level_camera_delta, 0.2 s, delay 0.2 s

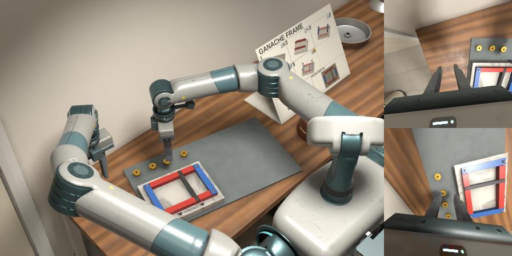R -124 1330 1211, 1 100 -1, 11 -1 -99, 38. L -334 1277 1063, 0 100 0, 81 0 59, 38. Base. Camera 1413, -2 71 70, 100 3 0

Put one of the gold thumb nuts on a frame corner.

R491532515501480501500 L500500500 B500500500
